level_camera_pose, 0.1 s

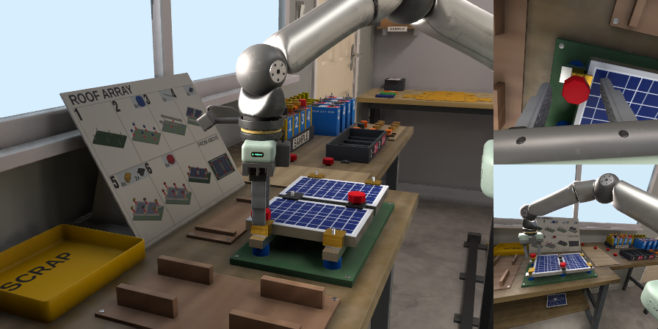R 21 290 805, 0 100 0, 13 0 99, 56. Base. Camera 1197, 0 26 97, 100 1 0
R505573451500600500513500599056 B500500500

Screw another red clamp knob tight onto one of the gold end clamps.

R505573451500600500472500596015
